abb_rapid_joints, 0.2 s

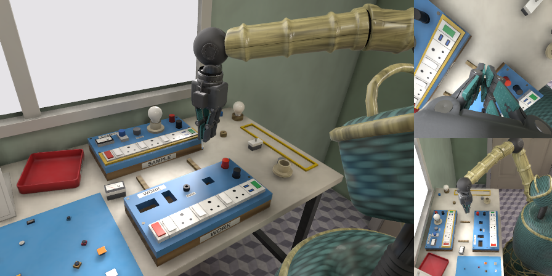R joints 152 15 61 102 -33 -79 117, 552 94 117, 1 -1 -100, -80 -60 0, 5. Torso joints 223. Camera -81 334 509, 80 -30 -52, -32 -94 5
MoveAbsJ [152.0,15.0,61.4,101.8,-32.8,-78.8,117.5], vmax, fine, tool0;
g_MoveTo 4.8;
Set_torso [223.0];

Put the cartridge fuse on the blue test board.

MoveAbsJ [151.0,14.1,67.1,103.1,-32.5,-79.5,108.8], vmax, fine, tool0;
g_MoveTo 1.8;
